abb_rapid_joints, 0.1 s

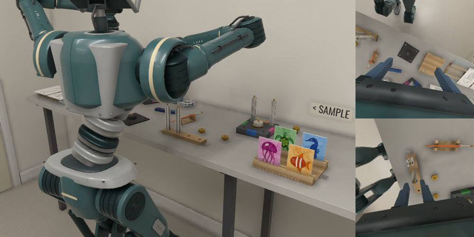R joints 107 26 -105 117 -80 77 6, 360 -59 156, 1 -1 -100, 99 -16 1, 28. L joints -24 130 38 118 126 -80 46, 367 255 285, 0 0 -100, 0 100 0, 110. Torso joints 374. Base. Camera -747 -707 562, 81 47 -35, 50 -87 -1
T_ROB_R: MoveAbsJ [107.5,26.4,-105.4,117.0,-79.7,76.9,6.3], vmax, fine, tool0;
T_ROB_R: g_MoveTo 28.5;
T_ROB_L: MoveAbsJ [-23.6,130.4,37.7,117.9,125.8,-79.6,46.0], vmax, fine, tool0;
T_ROB_L: g_MoveTo 110.0;
Set_torso [374.0];
Set_base [0.0,0.0,0.0];

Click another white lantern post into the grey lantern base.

T_ROB_R: MoveAbsJ [104.8,25.9,-107.6,117.3,-83.5,74.7,7.4], vmax, fine, tool0;
